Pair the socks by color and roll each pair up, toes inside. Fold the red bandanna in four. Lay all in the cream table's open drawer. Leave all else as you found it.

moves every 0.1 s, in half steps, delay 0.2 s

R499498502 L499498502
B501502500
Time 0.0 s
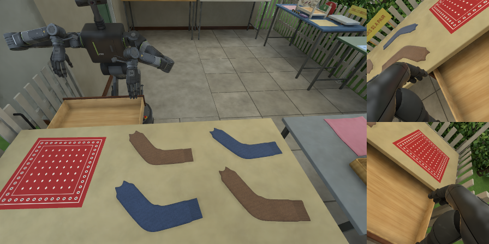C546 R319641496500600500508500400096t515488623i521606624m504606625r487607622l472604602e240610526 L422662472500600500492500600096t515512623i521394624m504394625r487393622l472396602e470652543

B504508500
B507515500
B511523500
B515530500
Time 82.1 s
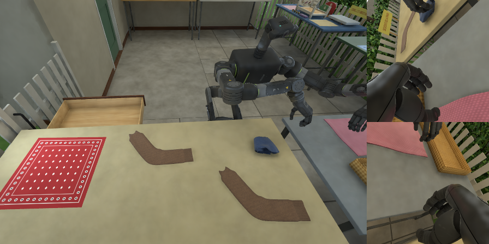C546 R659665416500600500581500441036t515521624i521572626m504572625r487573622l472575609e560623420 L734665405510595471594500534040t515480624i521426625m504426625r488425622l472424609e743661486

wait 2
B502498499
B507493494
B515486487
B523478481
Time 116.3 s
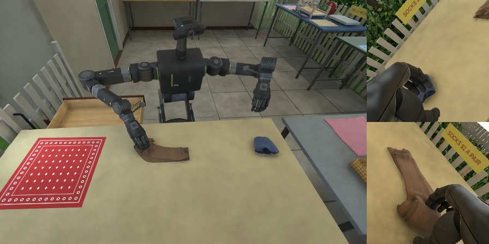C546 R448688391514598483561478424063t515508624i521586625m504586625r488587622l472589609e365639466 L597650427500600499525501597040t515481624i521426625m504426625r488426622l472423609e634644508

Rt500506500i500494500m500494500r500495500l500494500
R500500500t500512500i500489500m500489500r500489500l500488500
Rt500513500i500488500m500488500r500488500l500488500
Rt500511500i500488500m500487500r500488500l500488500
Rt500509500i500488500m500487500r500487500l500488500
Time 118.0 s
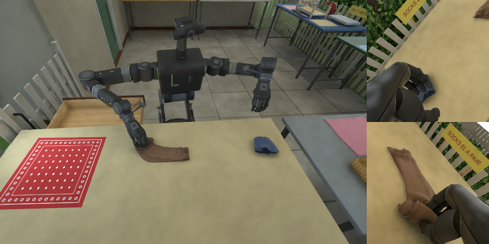C546 R448688391514598483561478424007t516536623i521558625m504557625r488554622l473556609e365639466 L597650427500600499525501597040t515481624i521426625m504426625r488426622l472423609e634644508

Rt500502500i500497499
R500500500t500501500l500499500
R500500500t500501500i500498500m500499500
Rr500499499l500499500
R500500500t500501500
Rr500499500
R500502500m500499500l500499500
Rr500499500
hold
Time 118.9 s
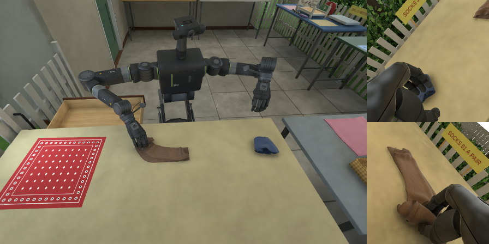C546 R448688390514598483561478424009t515532624i521557625m504556625r487551622l472552609e365639465 L597650427500600499525501597040t515481624i521426625m504426625r488426622l472423609e634644508

R503500499m500499500
hold
hold
R500502500
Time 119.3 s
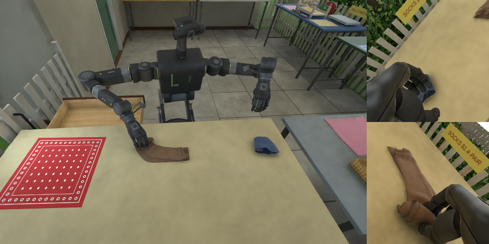C546 R449689390514598483561478424009t515532624i521556625m504555626r487550622l472552609e365639465 L597650427500600499525501597040t515481624i521426625m504426625r488426622l472423609e634644508

hold
R500502500
R501500498504500501500
R503496497509500506500
R505488493515500512500
R506482490522500520500e521486446
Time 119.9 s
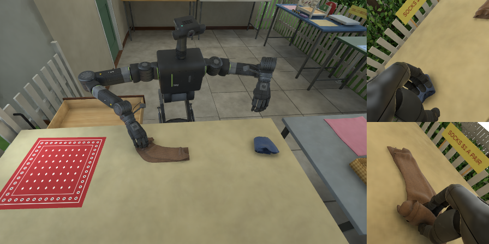C546 R449689390513598485561480424009t516532624i521556625m504555625r487550622l472552609e366639463 L597650427500600499525501597040t515481624i521426625m504426625r488426622l472423609e634644508

R508476490529500524500e532478431
R508474490531500525500
R510474491533500526500
R511474489531498525500
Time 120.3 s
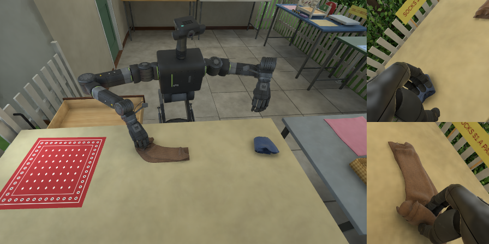C546 R449685389499600501563502422009t515532624i521556625m504555626r487550622l472552609e372636450 L597650426500600499524501597040t515481624i521426625m504426625r488426622l472423609e634644508

R514478486529492524500
R520480482525486523500
R526482478523480524500
R527484476523478524500
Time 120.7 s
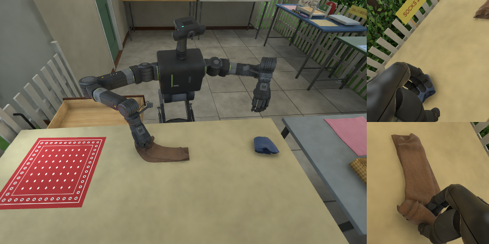C546 R451681387481595523562530428009t515532624i521556625m504555626r487550622l472552609e383631436 L597650426500600499525501597040t515481624i521426625m504426625r488426622l472423609e634644508

R524486477523478524500
R523490479522480526500
R523498479521480528500
R525508480519480527500
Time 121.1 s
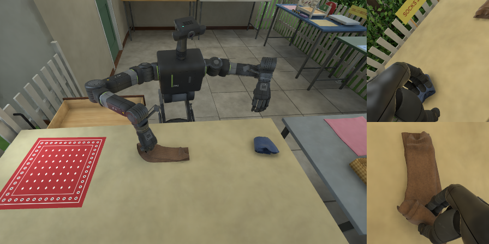C546 R456677382460585533565552445009t516532624i521556625m504555626r487550622l472552609e399627423 L597650426500600499525501597040t515481624i521426625m504426625r488426622l472423609e634644508

R523518479517480528500
R523520481516480530500e591498465
R523520481518480531500e595502471
R523520481519480529500e598508476
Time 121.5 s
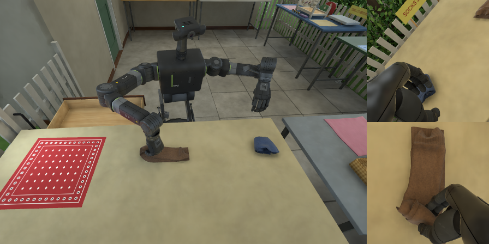C546 R461679377439570537559571462009t516532624i521556625m504555626r487550622l472552609e417627414 L597650426500600499524501597040t515481624i521426625m504426625r488426622l472423609e634644508

R516518487515484523500
R509506495
R500500500
hold
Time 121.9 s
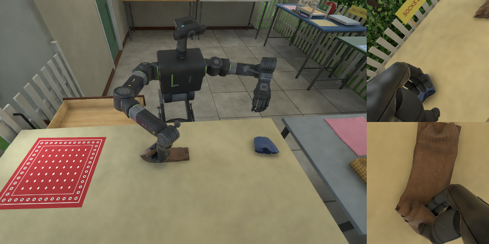C546 R464683374423553536548585478009t516532624i521556625m504555626r487550622l472552609e432628411 L597650426500600499524501597040t515481624i521426625m504426625r488426622l472423609e634644509

hold
hold
hold
Rt499499500i500503500m500503500r500505501l499505501
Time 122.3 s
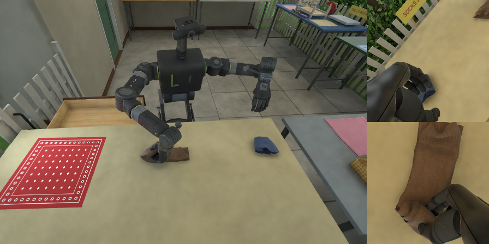C546 R464683374423553536548585478009t516532624i521556625m504555626r487550622l472552609e432628411 L597650427500600499525501597040t515481624i521426625m504426625r488426622l472423609e634644509

Rt499494500i500510500m500511500r500515501l499512501
Rt499491500i500514500m500513499r500519501l499518500
Rt500492500m500512500r500513499l501513499
R497498501i500506500r500509499
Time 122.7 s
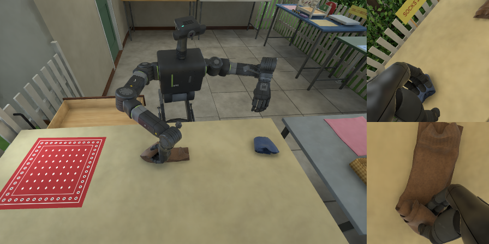C546 R464683374423553536548585478019t515528625i521562625m504562626r487560622l471560610e432628411 L597650427500600499525501597040t515481624i521426625m504426625r488426622l472423609e634644509

Rl501506499
hold
Rl500503500
hold
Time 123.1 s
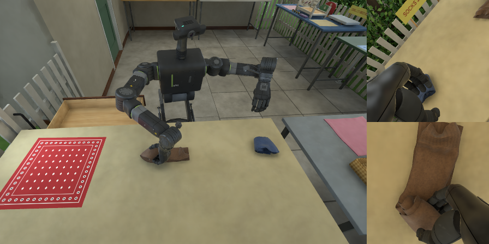C546 R464683374423553536548585478034t515522624i521571625m504571626r487572622l472572609e432628411 L597650427500600499525501597040t515481624i521426625m504426625r488426622l472423609e634644509

R500498500
R510494496499498497500
R523490490
R531488487497500497500
R529486488496500494500
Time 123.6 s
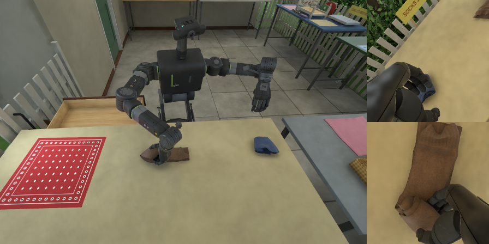C546 R466682373423554535549584478034t515522624i521571625m504571626r487572622l472574609e435628411 L597650427500600499525501597040t515481624i521426625m504426625r488426622l472423609e634644509

R516464493492500482500
R502440501488500471500
R490430504484500466500
R484438507484500464500
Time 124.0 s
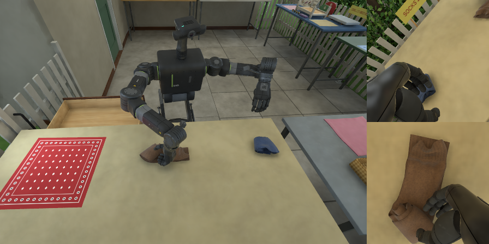C546 R472677370428562533556579475034t515522624i521571625m504571626r487572622l472574609e433625411 L598650426500600499524501597040t515481624i521426625m504426625r488426622l472423609e634644508

R478452511484502464500e415484524
R471468514484502464500
R468478515484500464500
R466480515484500464500
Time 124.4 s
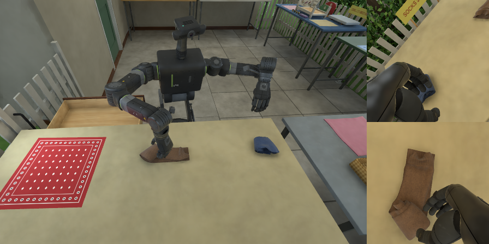C546 R469666372447581524574558466034t515522624i521571625m504571626r487572622l472574609e414622416 L597650427500600499525501597040t515481624i521426625m504426625r488426622l472423609e634644508

R466480516482500463500
R466482516482502465500
R467490517484512470500
R465496518484522474500
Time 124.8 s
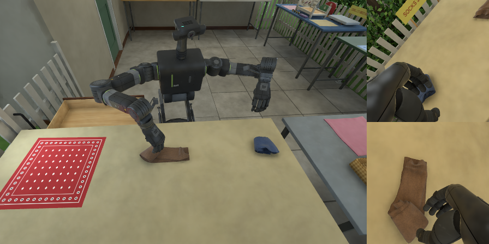C546 R463663374471595513586532461034t515522624i521571625m504571626r487572622l472574609e396626425 L597650427500600499525501597040t515481624i521426625m504426625r488426622l472423609e634644508

R464502520482526474500
R462502519482526476500
R462502519482526476500
R464502520484526476500
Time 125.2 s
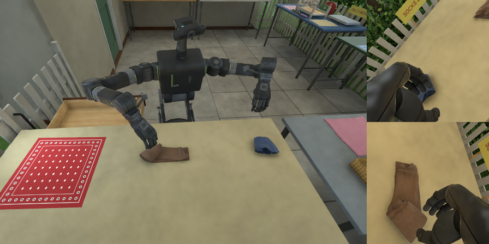C546 R457663377491600503583509445034t515522624i521571625m504571626r487572622l472574609e381631438 L597650426500600499525501597040t515481624i521426625m504426625r488426622l472423609e634644508

R466502521484526476500
R468502520484526476500
R478500513489516485500
hold
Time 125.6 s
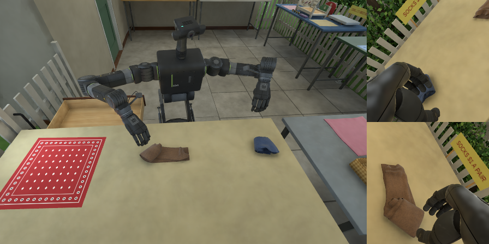C546 R450664381508599491571488431034t515522625i521571625m504571626r487572622l472574609e370635453 L597650427500600499525501597040t515481624i521426625m504426625r488426622l472423609e634644508

hold
hold
hold
R514520501499486497500t500495500i500505500m500505500r500505500l500505500
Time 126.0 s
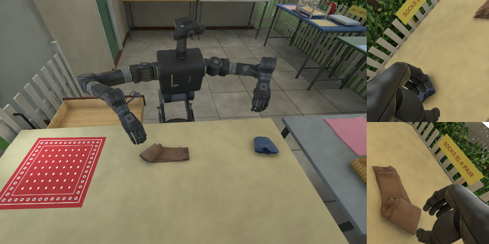C546 R449664381512599487567483428034t515522624i521571625m504571626r487572622l472574609e369636455 L597650426500600499524501597040t515481624i521426625m504426625r488426622l472423609e634644508

R532542502498470495500t500490500i500511500m500511500r500510500l501507500
R540556501496462494500t500485500i500515500m500515500r500514500l500515500e510508480
R539552498495462496500t500486500i500514500m500514500r500514500l500512500
R530546499495470496500l500507499
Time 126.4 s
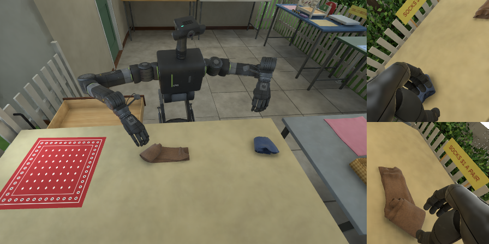C546 R454671381516598489578480441054t515513625i521582626m504581626r487582622l473583610e370637453 L597650426500600499525501597040t515481624i521426625m504426625r488426622l472423609e634644508

R522544500497480497500l500504499
R512538503
R506536500
R502536501
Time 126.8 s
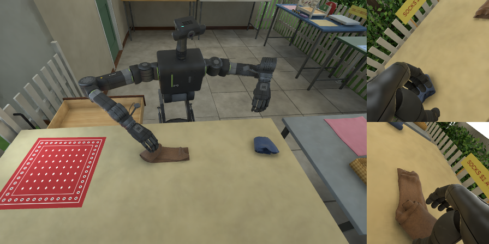C546 R459680381520597489586478454071t515504625i521590626m504590626r487591622l472592608e372640449 L597650426500600499525501597040t515481624i521426625m504426625r488426622l472423609e634644508

R502532501 L499498502
R502518501
R500504500
hold
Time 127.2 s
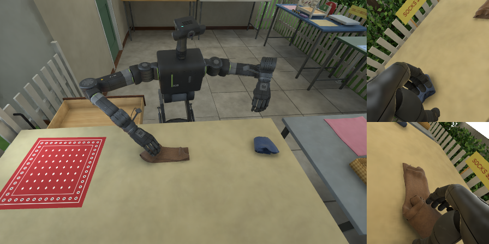C546 R460687381520597489586477454072t515503625i521590626m504590626r487591622l472592608e373642448 L597650427500600499524501597040t515481624i521426625m504426625r488426622l472423609e634644508

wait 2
R499500502t500505500i500495500m500494500r500495500l500494501
Rt500511500i500490500m500489500r500489500l500489501
Rt500512500i500489500m500488500r500488500l500489500
Rt500511500i500489500m500488500r500488500
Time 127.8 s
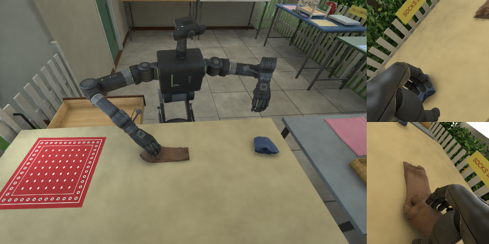C546 R460687381520597489586478454063t515507625i521585626m504585626r487586622l473585610e373642448 L597650427500600499525501597040t515481624i521426625m504426625r488426622l472423609e634644508

Rt500510500i500488500m500487500r500488500l500493499
R499498502t500510500i500487500m500487500r500488500l500489500
Rt500510500i500487500m500487500r500488500l500488500
Rt500511499i500493499m500493499r500494500l500493500
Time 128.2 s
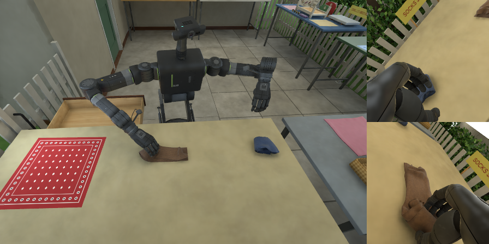C546 R460687381520597489586477454031t515522625i521569626m504567626r487568622l472571609e373642448 L597650427500600499525501597040t515481624i521426625m504426625r488426622l472423609e634644508

Rt500507500i500496500m500498499r500494500l500495500
Rt500507498i500494498m500496498r500493500l500492500
Rt501513496i499490497m500493498r500493500
Rt502519494i499487496m500491498r500495500l500494500
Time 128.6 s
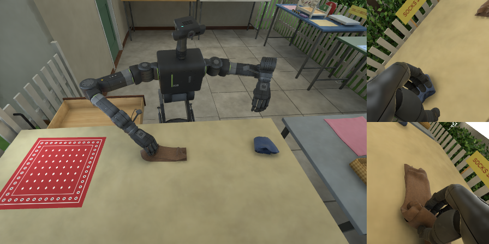C546 R460687380520597489586477454021t515528625i521564626m504564625r487561622l472563609e373642448 L597650427500600499525501597040t515481624i521426625m504426625r488426622l472423609e634644508

Rt502516495
R499500502r500497499
Rt502515495i500489497m500494498l500498500
Rt502514495r501497499
R500502500t502513496i500490497r501497499
R502502501t502512497i499491498r500496499l500499500
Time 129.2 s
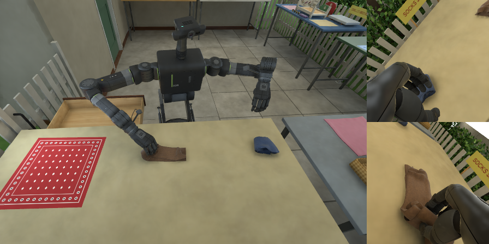C546 R460687381520597489586477454012t515533623i521560625m504559625r487557622l472556609e373642448 L597650427500600499525501597040t515481624i521426625m504426625r488426622l472423609e634644508

Rt501510498i499492498m501495499
Rt501508498i499493498l500499500
R499502502t501507498i500494498r501497500l500498500
Rt501505499i500495499r501497500
R500504500t501504499i500496499m500497499
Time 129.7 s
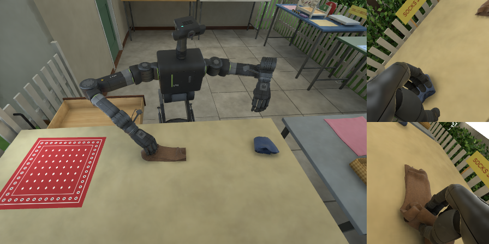C546 R460688380520597489586477454013t515530624i521559625m504558626r487554622l472554609e373642448 L597650427500600499525501597040t515481624i521426625m504426625r488426622l472423609e634644508

Rt501504499
R501504503t500503499i500497499
Rt500504500m500498500
Rt500504500
R500504500t500504500i500498500
Rr500498499
R501506503l501499500
R501506503i500497499m500498499r500497499
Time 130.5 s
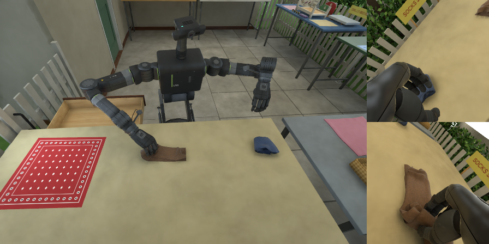C546 R461688380520597489586477454015t515527625i521558626m504557626r487553622l472553609e373642448 L597650427500600499525501597040t515481624i521426625m504426625r488426622l472423609e634644508

hold
R502506501
hold
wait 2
R502504501504498506500
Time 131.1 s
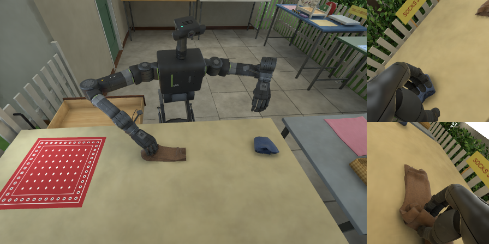C546 R461688380520597489586477454015t514527625i522558625m504556625r487551622l473552609e373642447 L597650427500600499525501597040t515481624i521426625m504426625r488426622l472423609e634644508

R504496500509498514500
R508488497516500526500
R510482496518502531500
R510476497518500535500
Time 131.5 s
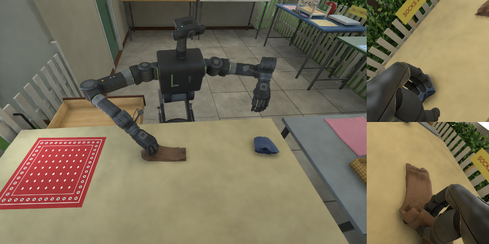C546 R461687380510599495588488454015t515527625i522558625m504556625r487551622l473552609e376640443 L597650427500600499524501597040t515481624i521426625m504426625r488426622l472423609e634644508

R508474497518500535500e550466445
R512474496516498534500e556462445
R517476496515494534500e563464445
R524476499515488534500
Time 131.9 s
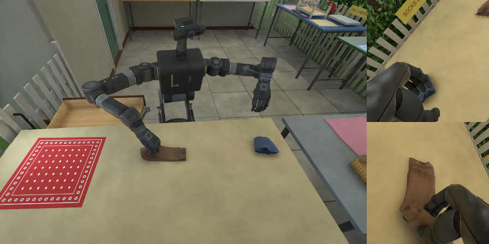C546 R463683379486599508587517454015t515527625i522558625m504556625r487551622l473552609e386634432 L597650427500600499525501597040t515481624i521426625m504426625r488426622l472423609e634644508

R530478499513482531500
R536480497512480530500
R538480498510478530500
R537482500510478530500
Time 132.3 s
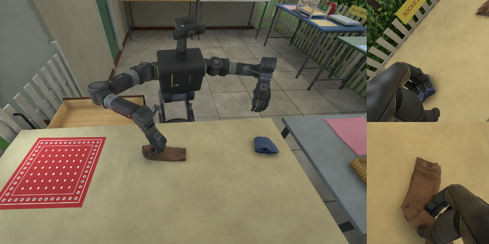C546 R468678379462591514585541467015t515527625i522558625m504556625r487551622l473552609e401628421 L597650427500600499524501597040t515481624i521426625m504426625r488426622l472423609e634644508

R537488500510478530500
R535498499509478532500
R534510501506478533500
R534520501504478534500
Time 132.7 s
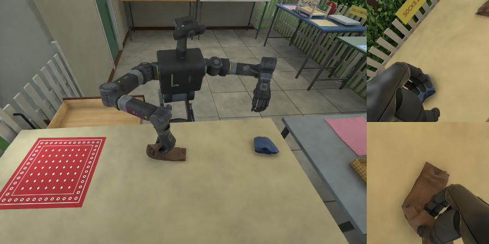C546 R476676378438578512576563485015t515527625i522558625m504556625r487551622l473552609e419624414 L597650427500600499525501597040t515481624i521426625m504426625r488426622l472423609e634644509

R534522501502480533500e588496485
R532522500502480533500
R532520502503478531500
R525518503503482525500
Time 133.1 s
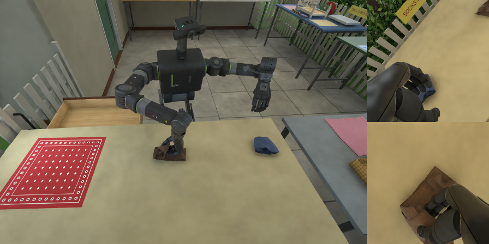C546 R482680377422562504562578496015t515527625i522558625m504556625r487551622l473552609e437624411 L597650427500600499524501597040t515481624i521426625m504426625r488426622l472423609e634644508

hold
hold
hold
R497498501500500500500
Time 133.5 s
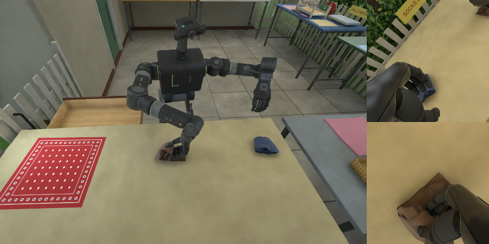C546 R485682377415553498553585501015t515527625i522558625m504556625r487551622l473552609e445625411 L597650427500600499525501597040t515481624i521426625m504426625r488426622l472423609e634644508

hold
hold
hold
hold
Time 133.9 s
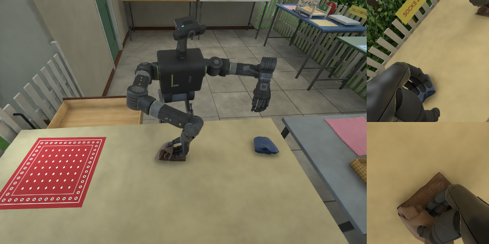C546 R485682377415553498553585501015t515527625i522558625m504556625r487551622l473552609e446625411 L597650427500600499524501597040t515481624i521426625m504426625r488426622l472423609e634644508

hold
R497498503
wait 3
Ri499500500m500500501r500501500l499501500
Rt500501499i500505500m500506500r500509501l498509501
Rt500496499i500511500m500513500r500514501l499516501
Rt500495499i500512499m500513499r501515500l501517500
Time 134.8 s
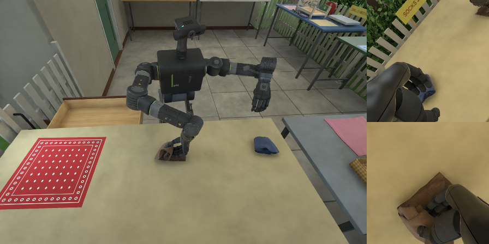C546 R485682378415553498553585501017t515527625i521560626m504558626r487554622l472555610e445625411 L597650427500600499525501597040t515481624i521426625m504426625r488426622l472423609e634644508

Rt500495500i500510500m500510500r501510499l501512499
Ri500504500m500504500r500508499l501507499
Rt500499500
hold
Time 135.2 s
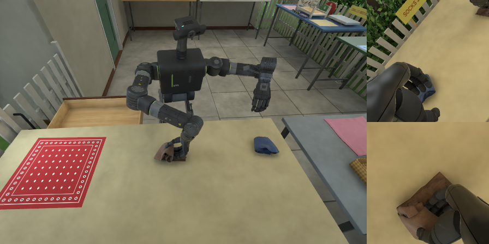C546 R485682378415553498553585501034t515522624i521572625m504571625r488568622l472572610e445625411 L597650427500600499525501597040t515481624i521426625m504426625r488426622l472423609e634644508

R504496501
R519492501499500497500
R529490503500500496500
R532488502500500496500
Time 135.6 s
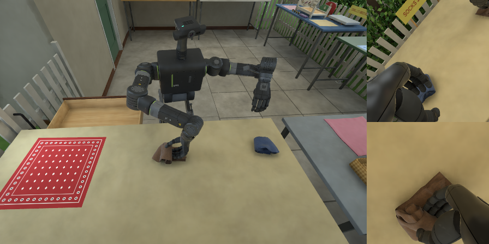C546 R486681378415553498553585501035t515522624i521572625m504571625r487572621l473574609e447625411 L597650427500600499525501597040t515481624i521426625m504426625r488426622l472423609e634644508

R525480503500500489500
R512462503501500481500
R502444501500500472500e462472504
R494434500500500468500e450466506
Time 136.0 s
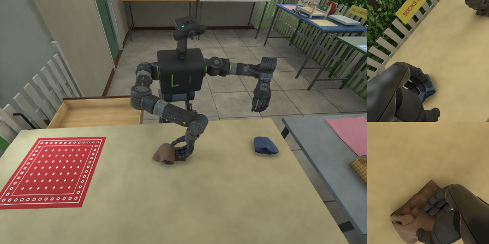C546 R492679378419558499558581501035t515522624i521572625m504571625r487572621l473574609e448624411 L597650427500600499524501597040t515481624i521426625m504426625r488426622l472423609e634644508

R487440501500500463500e435476506
R478458502500500461500e425496505
R470472501501500464500
R468478500501502464500
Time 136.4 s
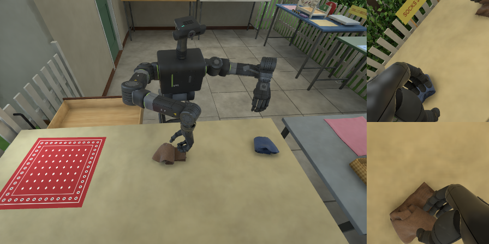C546 R491667378435576498576565502035t515522624i521572625m504571625r487572621l473574609e435619412 L597650427500600499525501597040t515481624i521426625m504426625r488426622l472423609e634644508

R468480500501502464500
R467482502501500464500
R463482500500500463500
R458486496500502463500
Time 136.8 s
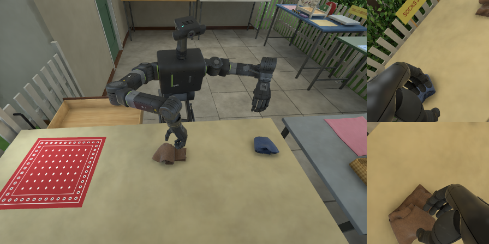C546 R486664377457590499590543502035t515522624i521572625m504571625r487572621l473574609e418623415 L597650427500600499525501597040t515481624i521426625m504426625r488426622l472423609e634644508

R452492490500504463500
R444498484501506464500
R439500480499508465500e432530535
R435502479499510465500
